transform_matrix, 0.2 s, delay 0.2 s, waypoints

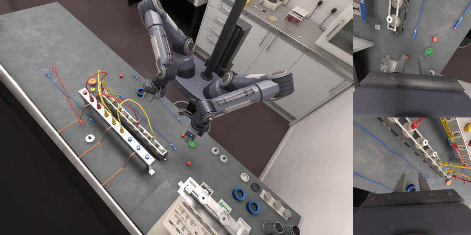R 474 -73 161, 27 -25 -93, 65 -67 36, 32. L 484 240 176, 11 0 -99, -98 -18 -11, 32. Base. Camera 903 345 956, -49 -24 -84, -67 72 18
right matrix: 0.711 0.651 0.267 0.474 0.703 -0.667 -0.246 -0.073 0.018 0.363 -0.932 0.161; gripper: 0.032
left matrix: 0.182 -0.977 0.109 0.484 -0.983 -0.182 0.004 0.240 0.016 -0.108 -0.994 0.176; gripper: 0.032
base: 0.000 0.000 0.000

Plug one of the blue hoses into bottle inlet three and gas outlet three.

right matrix: 0.478 0.867 0.137 0.485 0.822 -0.387 -0.417 -0.144 -0.309 0.312 -0.898 0.141
left matrix: 0.100 -0.992 0.071 0.490 -0.954 -0.075 0.289 0.219 -0.281 -0.097 -0.955 0.151
base: 0.000 -0.001 0.000
